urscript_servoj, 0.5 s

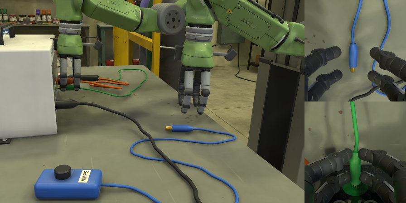R joints -12 20 43 45 131 132 53, 609 -84 65, 7 0 -100, -2 100 0, 5, tips 19 -10 145, 18 11 145, -18 12 146, -18 -13 146. L joints -6 -57 79 94 117 151 19, 335 170 74, 4 0 -100, 25 97 1, 37, tips 19 26 146, 18 -27 146, -18 -26 147, -18 26 147. Torso joints 751. Base. Camera 607 765 293, -27 -91 -31, -96 28 3
servoj([-0.2156, 0.3462, 0.7547, 0.7872, 2.2893, 2.3002, 0.9231]) # right
rq_move(244) # right
set_thumb([0.019, -0.010, 0.145]) # right
set_index([0.018, 0.011, 0.145]) # right
set_middle([-0.018, 0.012, 0.146]) # right
set_ring([-0.018, -0.013, 0.146]) # right
servoj([-0.1101, -0.9888, 1.3725, 1.6477, 2.0491, 2.6332, 0.3402]) # left
rq_move(180) # left
set_thumb([0.019, 0.026, 0.146]) # left
set_index([0.018, -0.027, 0.146]) # left
set_middle([-0.018, -0.026, 0.147]) # left
set_ring([-0.018, 0.026, 0.147]) # left
set_torso([0.751])
set_base([0.000, 0.000, 0.0000])

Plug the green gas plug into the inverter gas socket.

servoj([-0.2111, 0.4046, 0.7074, 0.7584, 2.3123, 2.2627, 0.9416]) # right
rq_move(255) # right
set_thumb([0.019, 0.015, 0.131]) # right
set_index([0.018, -0.024, 0.124]) # right
set_middle([-0.018, -0.026, 0.122]) # right
set_ring([-0.018, 0.026, 0.121]) # right
servoj([-0.1090, -0.9832, 1.3742, 1.6394, 2.0489, 2.6341, 0.3387]) # left
rq_move(181) # left
set_thumb([0.018, 0.026, 0.147]) # left
set_middle([-0.018, -0.026, 0.146]) # left
set_ring([-0.018, 0.026, 0.146]) # left
set_base([0.000, 0.000, 0.0001])
